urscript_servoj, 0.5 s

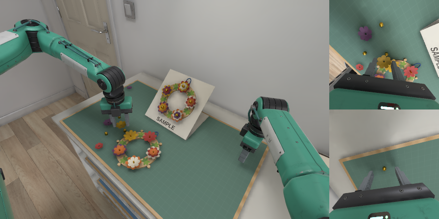R joints 84 32 -93 64 -92 82 -60, 744 -263 49, 0 0 -100, -100 -4 0, 64. L joints 94 43 -105 119 86 -78 -52, 485 162 74, 0 0 -100, 78 -63 0, 42. Torso joints 610. Base. Camera 266 -315 574, 53 54 -65, 72 -70 1
servoj([1.4614, 0.5528, -1.6158, 1.1158, -1.6129, 1.4329, -1.0394]) # right
rq_move(107) # right
servoj([1.6345, 0.7480, -1.8331, 2.0796, 1.5001, -1.3599, -0.9159]) # left
rq_move(157) # left
set_torso([0.610])
set_base([0.000, 0.000, 0.0000])

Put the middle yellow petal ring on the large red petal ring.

servoj([1.4621, 0.5539, -1.6156, 1.1180, -1.6126, 1.4335, -1.0384]) # right
servoj([1.6098, 0.4821, -1.7930, 1.8271, 1.5459, -1.3690, -0.8182]) # left
rq_move(158) # left
set_base([0.000, 0.000, 0.0001])
